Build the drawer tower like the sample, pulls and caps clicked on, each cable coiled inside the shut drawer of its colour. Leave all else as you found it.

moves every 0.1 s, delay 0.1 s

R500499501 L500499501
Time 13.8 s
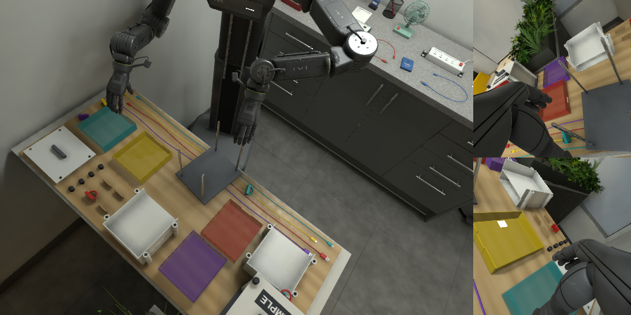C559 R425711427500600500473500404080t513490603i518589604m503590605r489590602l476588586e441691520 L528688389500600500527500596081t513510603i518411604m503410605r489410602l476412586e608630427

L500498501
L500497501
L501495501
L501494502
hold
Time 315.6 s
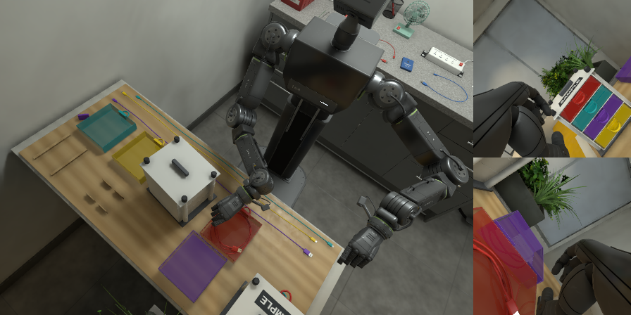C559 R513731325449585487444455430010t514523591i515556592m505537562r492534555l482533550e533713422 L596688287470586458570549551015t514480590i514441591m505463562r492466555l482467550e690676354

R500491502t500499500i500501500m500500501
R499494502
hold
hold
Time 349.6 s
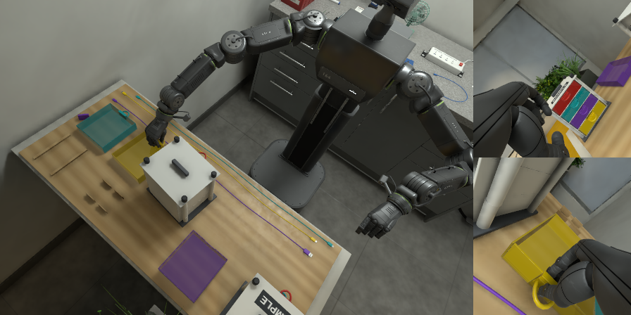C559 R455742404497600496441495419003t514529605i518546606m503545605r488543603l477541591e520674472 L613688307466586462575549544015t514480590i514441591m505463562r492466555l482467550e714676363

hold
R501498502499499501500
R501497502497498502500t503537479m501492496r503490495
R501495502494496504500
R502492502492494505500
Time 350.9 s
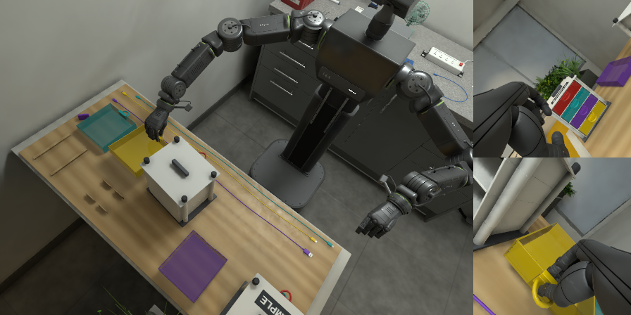C559 R455731404489597480452477415003t515529605i518546607m503545605r488541603l477541591e517670485 L613688307466586462575549544015t514480590i514441591m505463562r492466555l482467550e714676363

hold
hold
Rt499536479r501493496
hold
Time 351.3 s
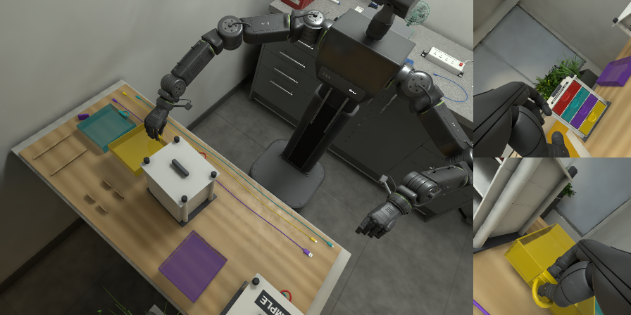C559 R455729404489597480452478415003t515529605i518546607m503545605r490542603l477541591e517669485 L613688307466586462575549544015t514480590i514441591m505463562r492466555l482467550e714676363

hold
hold
hold
R504498504
R507497509500499500500
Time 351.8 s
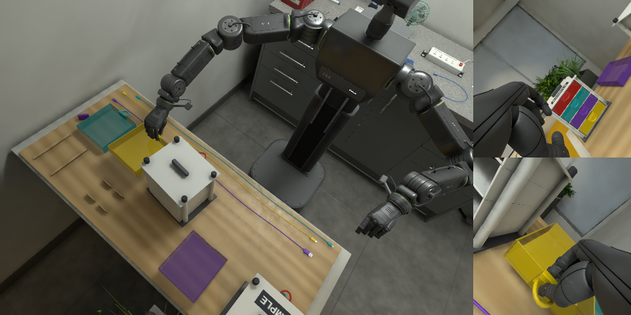C559 R455729404489597480452478415003t514530604i518546607m503545605r490542603l477541591e517669485 L613688307466586462575549544015t514480590i514441591m505463562r492466555l482467550e714676363

R513496516
R518496523501499500500
R525496532501499499500t498536479r501491495
R531496540502499498500
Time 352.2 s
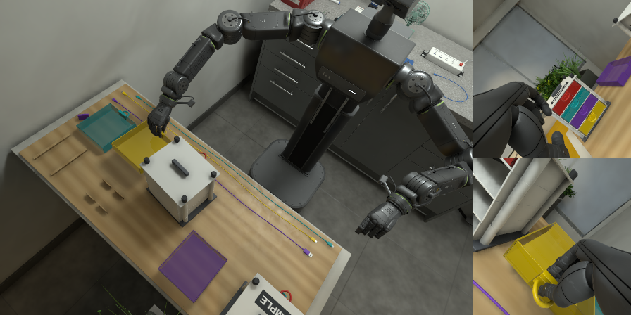C559 R458729408489598481453478414003t514530604i518547607m503545605r490542603l477541591e516666492 L613688307466586462575549544015t514480590i514441591m505463562r492466555l482467550e714676363

R537495547502499498500e506481552 Le498501499
R541494550502498498500r503490494
R544495547502498497500
R546496541503498497500
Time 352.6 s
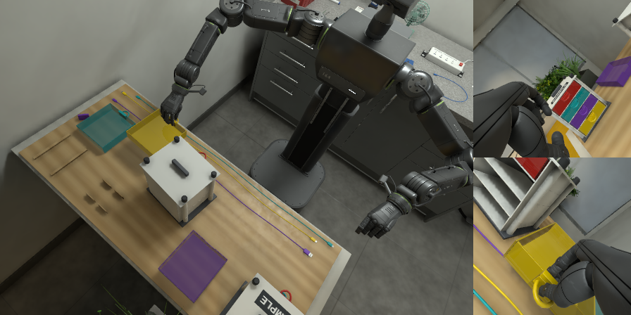C559 R469728424491598483454481413003t514530604i518546607m503545605r488542602l477541591e518659511 L613688307466586462575549544015t514480590i514441591m505463562r492466555l482467550e714675363

R547496528
R548496515502499499500
R550496499501499499500
R552497487t498536480r502492496
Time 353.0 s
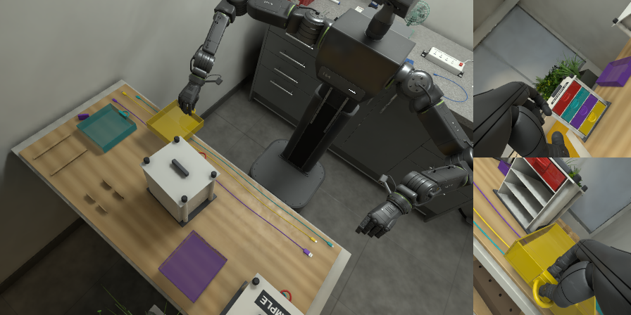C559 R487727435494599486455485412003t514530604i518547607m503545605r489541602l477541591e524659528 L613688307466586462575549544015t514480590i514441591m505463562r492466555l482467550e714676363

R554498474
R554499466
R554498460e485501465
R554498458e484500458
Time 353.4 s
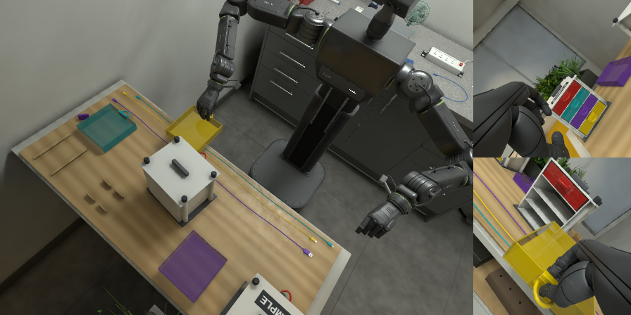C559 R506726426495599487455486412003t513530604i518546607m503545605r489541602l477541591e521660522 L613688307466586462575549544015t514480590i514441591m505463562r492466555l482467550e713676363

R554498458
R553499458
R553499458
R553498458e493506439
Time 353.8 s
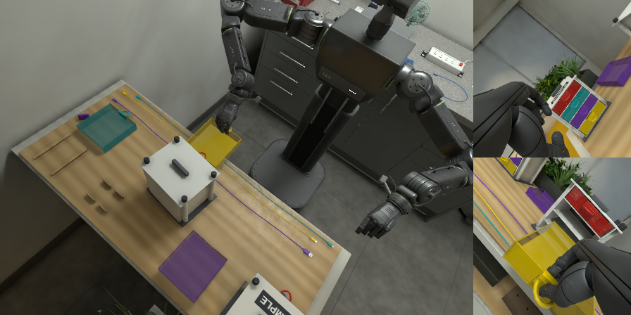C559 R522726413495599487455486412003t513530604i518546607m503545605r489542602l477541591e517661509 L613688307466586462575549544015t514480590i514441591m505463562r492466555l482467550e713676363

R553498458e497505436
R553498458e502506434
R553499458t497536480m501493496r503489494e508508432
R552499458
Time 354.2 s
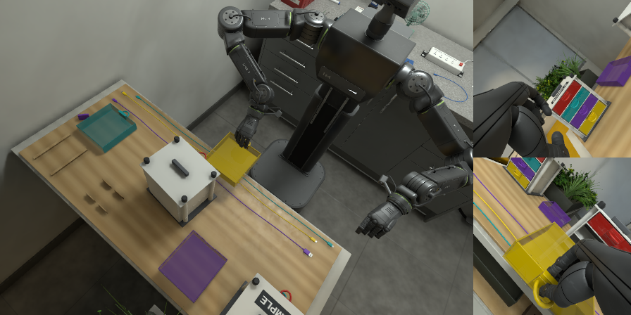C559 R541726398495599487455486412003t513529604i518546607m503545605r489542603l477541591e516663487 L613688307466586462575549544015t514480590i514441591m505463562r492466555l482467550e714675363

R548499457r501491495
R543500457m500493497r498495496
R532501456e522507449
R519503455r500491495l501499500e522503456
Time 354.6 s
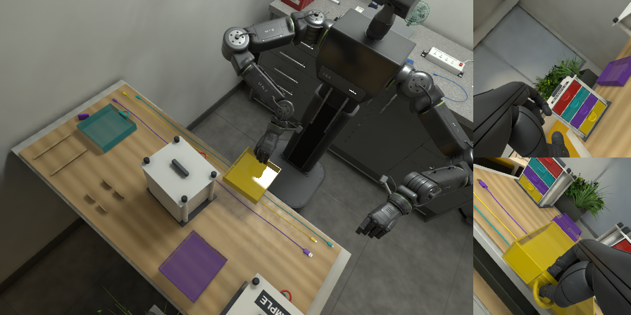C559 R560727380495599488455487412004t512530604i518546607m504546605r490544603l477541592e524667459 L613688307466586462575549544015t514480590i514441591m505463562r492466555l482467550e714675363

R503505454498500500500
R489507453
R476509451
R467510451t499536480r502489494l501498499e518505476
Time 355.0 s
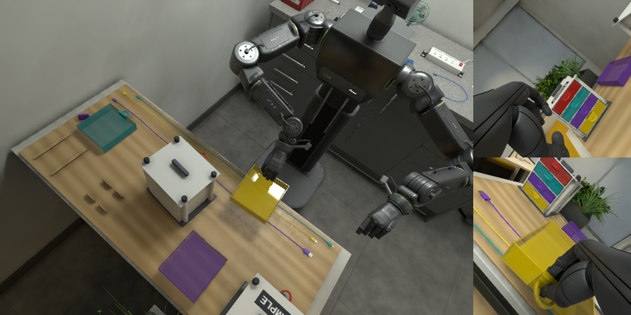C559 R562728365495599487455486412004t512529604i518546607m503546606r489544602l477541592e529668450 L614688307466586462575549544015t514480590i514441591m505463562r492466555l482467550e714675363

R463509454498500501500
R464508459
R470506466m501493496r504488494
R475505474
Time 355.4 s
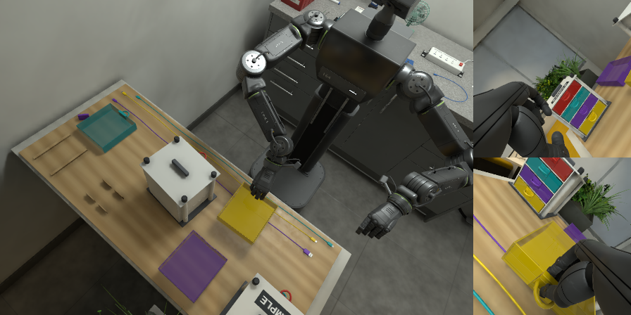C559 R552732348495599487455486412004t512529604i518546607m503545605r487543602l477540591e536670442 L613688307466586462575549544015t514480590i514441591m505463562r492466555l482467550e714675363

R482503483
R487501490r502490494l500499500
hold
R496499499499500501500
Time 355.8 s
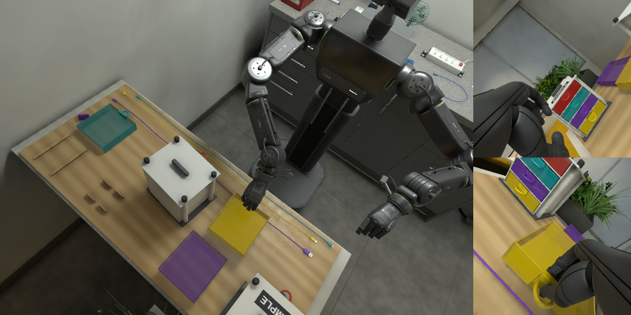C559 R545734340495599486455485412004t512529605i518546606m504545605r490543602l477540591e541672438 L614688307466586462575549544015t514480590i514441591m505463562r492466555l482467550e714675363

hold
R499499501499500501500
hold
hold
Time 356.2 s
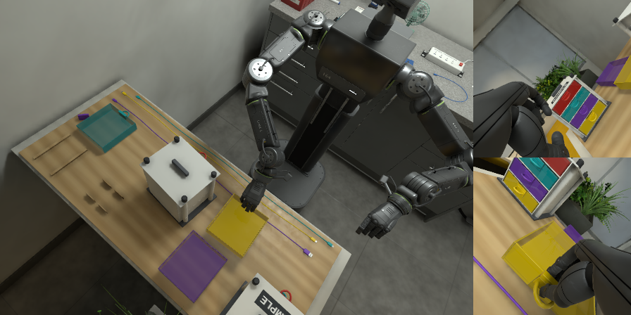C559 R544734339494599486455485412004t512529605i518546606m504545605r489543602l476540592e541672438 L614688307466586462575549544015t514480590i514441591m505463562r492466555l482467550e714675363

R498501501
R496503500499502500500
R494508498498503500500l502499499
R493511497498504500500
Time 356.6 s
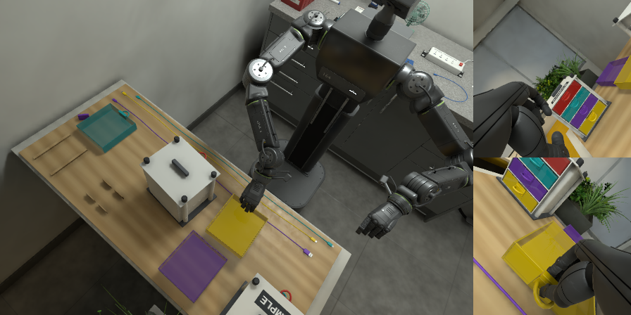C559 R544735339494599485455484412004t512529605i518546606m504545605r489543602l476540592e542673437 L614688307466586462575549544015t514480590i514441591m505463562r492466555l482467550e714675363

R493513497498503500500
R494512497498503500500
R497510499e508505495
R499506500t499527488i498481492m500495498r502493496
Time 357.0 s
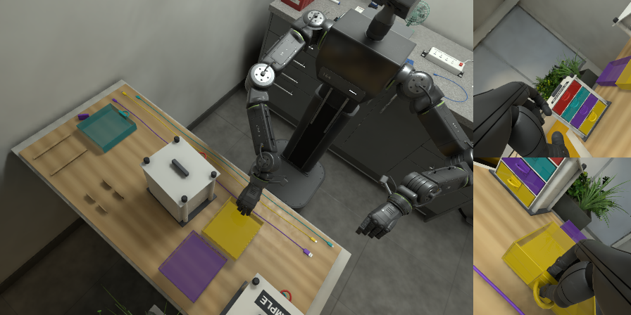C559 R541740337494599484451483414004t512529605i518546607m504545605r489543602l477540591e544676436 L613688307466586462575549544015t514480590i514441591m505463562r492466555l482467550e714675363

R500502501500500500500t498510497i499493498m500498499r501498499l500499500
Rt500499500i500501500m500501500r500501500l500501500
Ri499501500r499501500l500502500
Rt499499499i500502500m500502500r499502500
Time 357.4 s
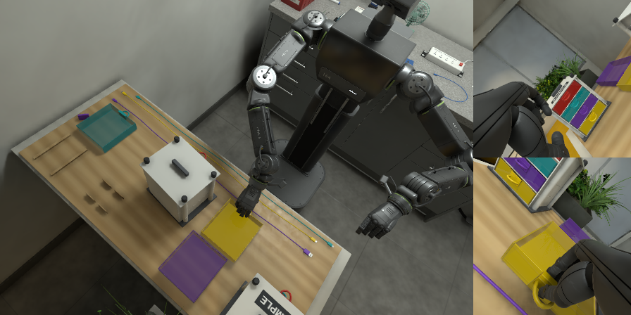C559 R541742337494599484451483415006t513527605i518547607m504546605r490544602l477540591e546677435 L614688307466586462575549544015t514480590i514441591m505463562r492466555l482467550e714676363

Rt499500499i500506500m500503500r500503500l500503500
Rt500497499i500508499m500506500r500507500l499507500
Rt500496500i500511499m500507500r500508500l499511501
Rt500497500i500507498r500507500l499509500
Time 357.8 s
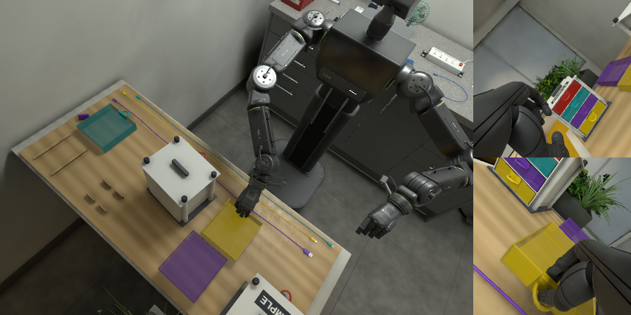C559 R541742337494598484451483415014t512524604i517551607m504550605r489549602l477546591e546677435 L614688307466586462575549544015t514480590i514441591m505463562r492466555l482467550e714676363

Rt500499500i500502499l501507500
Rt501500500m499501500l501505500
Ri500498500
Rl500502500
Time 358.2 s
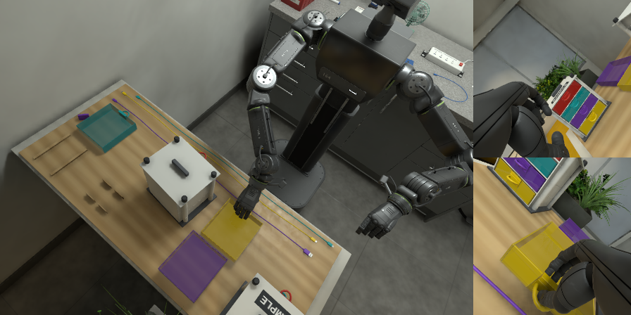C559 R541742337494598484451483415019t512523604i517555605m504554605r489554602l477554592e546677435 L613688307466586462575549544015t514480590i514441591m505463562r492466555l482467550e714676363

hold
Rt500500501
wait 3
R499500503
hold
hold
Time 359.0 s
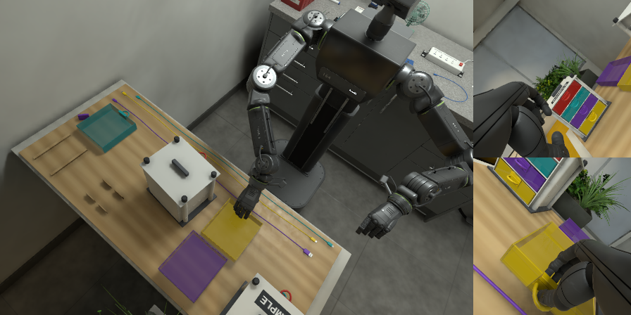C559 R541742337494598484451483415018t513524605i517554606m503554605r489554602l477556592e546677435 L614688307466586462575549544015t514480590i514441591m505463562r492466555l482467550e714676363

R499499502t500500499
hold
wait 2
R500496502 L501505505501500498500
R500493502 L503513508503500496500
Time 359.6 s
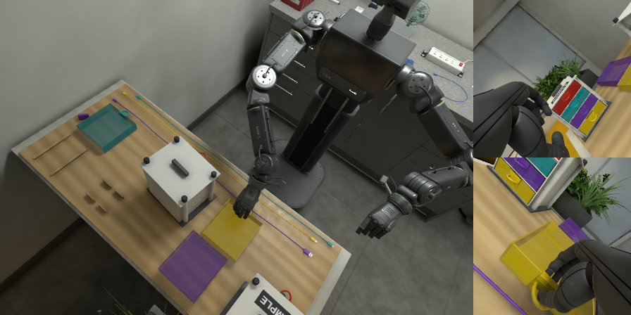C559 R540742337494598484451483415018t513524604i517554606m503554605r489554602l477556592e545677435 L614688307466586462575549544015t514480590i514441591m505463562r492466555l482467550e714676363

R500485503 L507526515506499492500
R501478505t500497501i500503500m500503500r500504500l500503500 L510539521509498489500
R503473513500501500500 L512551527512497486500
R504472524t500498500l500503500 L514560530515495484500
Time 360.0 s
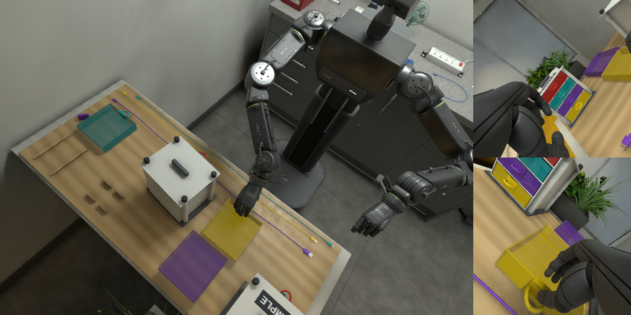C559 R541736338494598484451483415020t513522605i517556606m503556605r489556602l477558592e543675436 L616699312475592468579538548015t514480590i514441591m505463562r492466555l482467550e715676364

R506477540500502501500e470483528 L515564532516492485500
R507483554500502501500e466484537 L516565532517489487500
R506490566501503501500 L515560530516487490500
R503494571501504501500 L514553526515486493500
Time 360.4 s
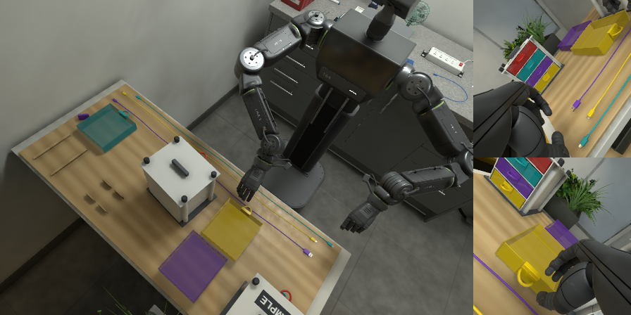C559 R543728354492598484448482416023t513521604i517557606m503557605r489558602l477560592e530668449 L623724325495599488576511564015t514480590i514441591m505463562r492466555l482467550e715681366

R494497571 L510539520511488495500
R483499568502503500500e474494555 L507526514508492497500
R469501564502503500500e477492559 L504513508
R458501562501503500500e482492561 L502505504502498499500
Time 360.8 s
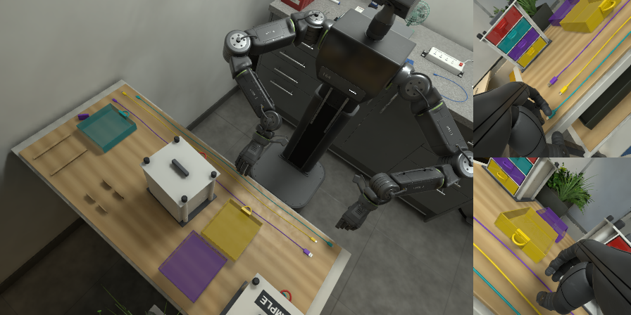C559 R537728378490598485445482418023t513521604i517557606m503557605r489558602l477560592e520666469 L626736330500600500569501572015t514480590i514441591m505463562r492466555l482467550e715685368

R451501560501503500500e486494566 L500501502
R449502559e491493567
R449502558501502499500e496492565
R449501557500503500500e501491561
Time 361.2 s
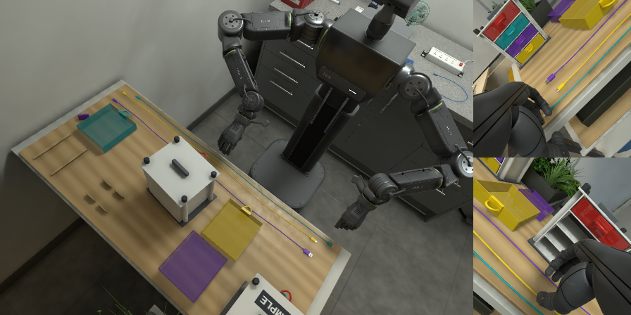C559 R519728398490598485443482420023t513521604i517557606m503557605r489558602l477560592e516663492 L626736331500600500568500573015t514480590i514441591m505463562r492466555l482467550e715685367

R449501557500503500500e506495560
R450501557501503500500e509494555
R451502559501503500500
R452502559501503499500
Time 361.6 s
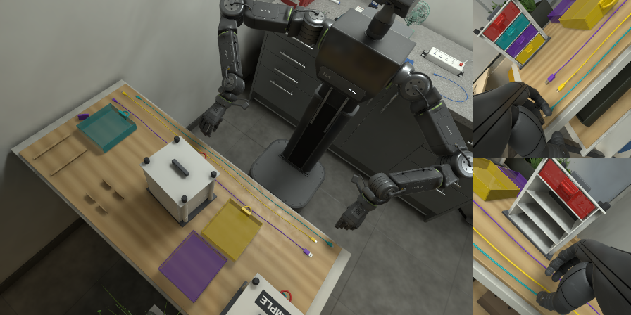C559 R503729416490598486440483422023t513521604i517557606m503557605r489558602l477560592e517662508 L626736331500600500568500573015t514480590i514441591m505463562r492466555l482467550e715685368

R455503561502502499500
R457504562502502499500
R459505564503502498500
R461505564503503498500
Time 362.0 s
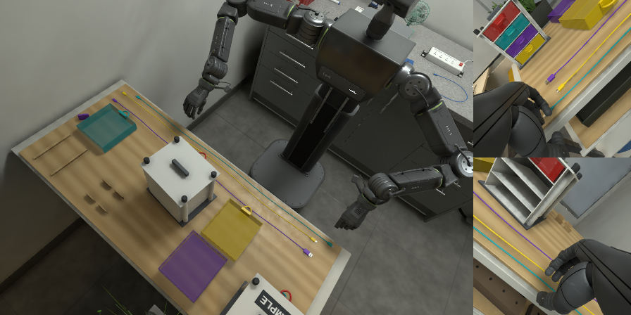C559 R487730437491599488438485423023t513521604i517557606m503557605r489558602l477560592e523661526 L626736331500600500568500573015t514480590i514441591m505463562r492466555l482467550e715685367

R462505565504503497500
R462505565504502497500
R462505565503502497500
R462505565503502498500
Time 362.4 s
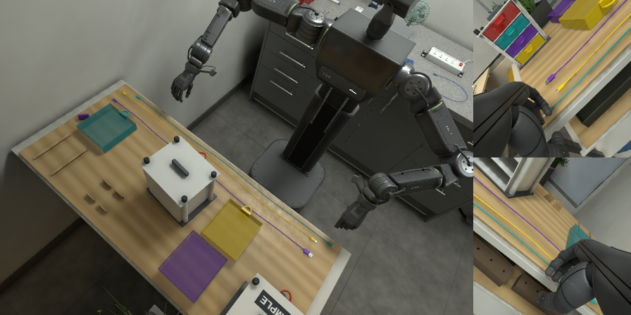C559 R473732460494600492435491424023t513521604i517557606m503557605r489558602l477560592e529660536 L626736331500600500568500573015t514480590i514441591m505463562r492466555l482467550e715685367

R462505565503502498500
R462505565504502498500
R462505563503502498500
R464505560503502497500
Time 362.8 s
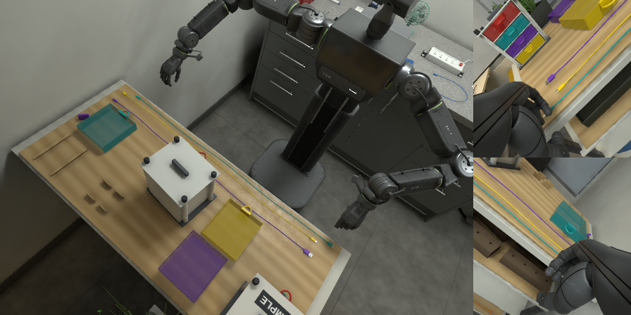C559 R459734483497600496433495426023t513521604i517557606m503557605r489558602l477560592e531660539 L626736331500600500568500573015t514480590i514441591m505463562r492466555l482467550e715685367

R469504552503502498500
R475503542
R484501528
R492500516501500500500
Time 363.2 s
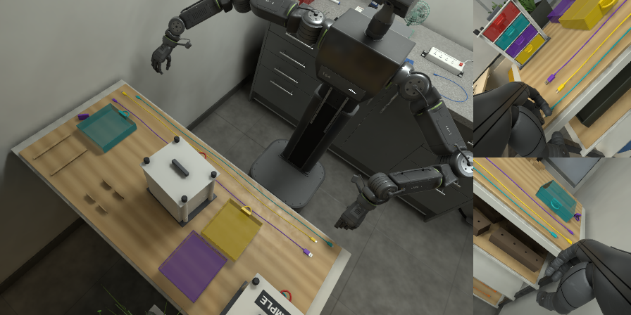C559 R447736501500600499431499427023t513521604i517557606m503557605r489558602l477560592e528661535 L626736331500600500568500573015t514480590i514441591m505463562r492466555l482467550e715685367

R497499506
hold
hold
hold
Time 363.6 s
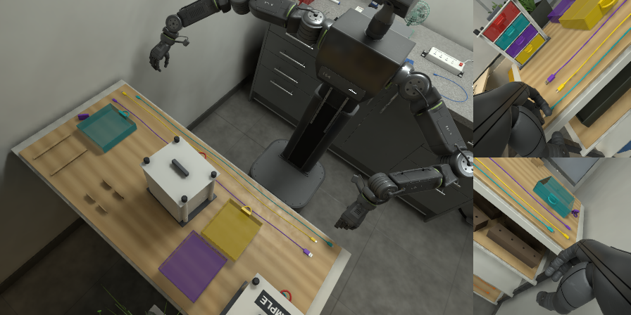C559 R446736503500600500431500427023t513521604i517557606m503557605r489558602l477560592e527662532 L626736331500600500568500573015t514480590i514441591m505463562r492466555l482467550e715685367

hold
hold
R502499499 L503500499
hold
R502499499
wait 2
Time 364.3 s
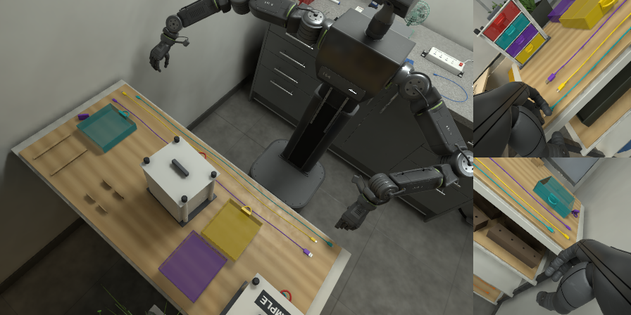C559 R446736503500600500431500427023t513521604i517557606m503557605r489558602l477560592e527662532 L626736330500600500568500573015t514480590i514441591m505463562r492466555l482467550e715685368

hold
B503498501
B513492506
B526484511
B537476516
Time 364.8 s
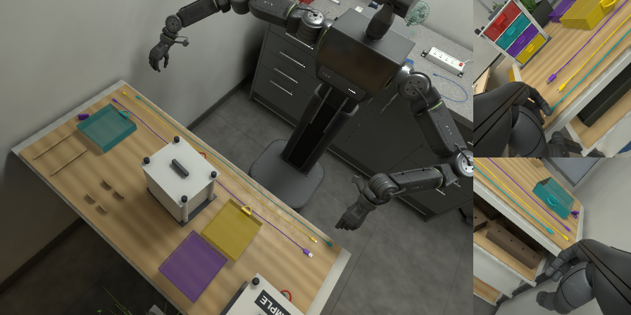C559 R445735501499600499432499427023t513521604i517557606m503557605r489558602l477560592e524662531 L626736330500600500568500573015t514480590i514441591m505463562r492466555l482467550e713685367

B544471519
B547470520
B545472519
B538476516
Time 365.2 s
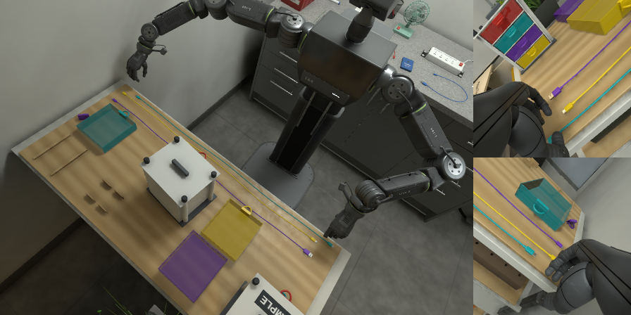C559 R421737482500600500436500423023t513521604i517557606m503557605r489558602l477560592e501662517 L612736321501600500564500577015t514480590i514441591m505463562r492466555l482467550e698685364

B527483512
B514491507
hold
hold
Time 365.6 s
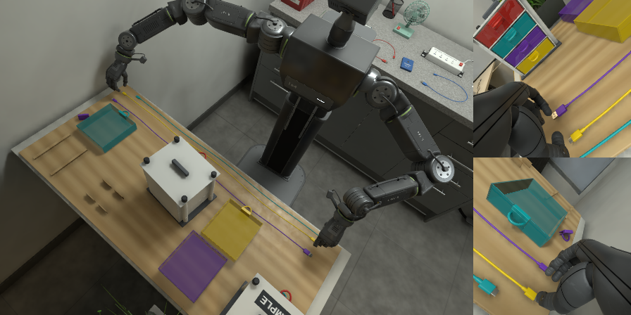C559 R407737469500600500439500421023t513521604i517557606m503557605r489558602l477560592e486662507 L603736315501600500561499579015t514480590i514441591m505463562r492466555l482467550e689684361

hold
hold
hold
hold
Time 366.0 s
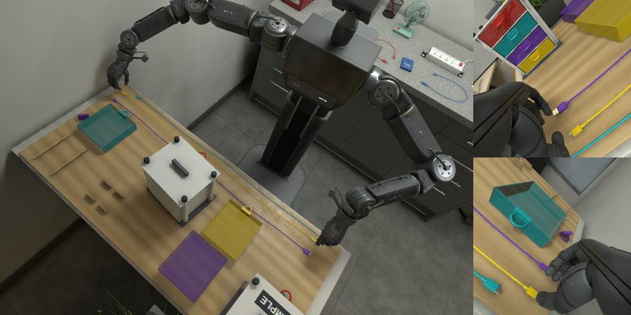C559 R409736470500600499439499421023t513521604i517557606m503557605r489558602l477560592e486662507 L605736316500600500561500579015t514480590i514441591m505463562r492466555l482467550e689685361

hold
hold
hold
hold
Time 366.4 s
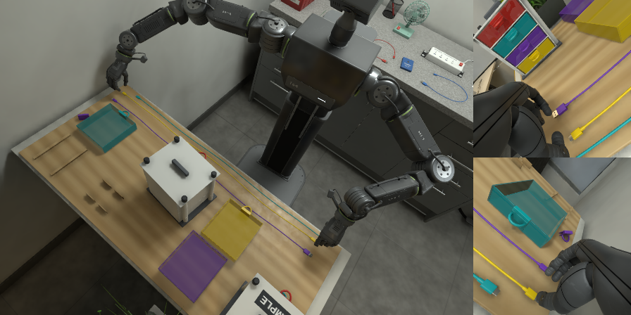C559 R408736469500600500439500421023t513521604i517557606m503557605r489558602l477560592e485662507 L604736316500600500561500579015t514480590i514441591m505463562r492466555l482467550e689685361

hold
Ri500501500
Rt500496501i500506501m500496497r500498499
Rt500486502i499516502m501485487r501489494l501495499
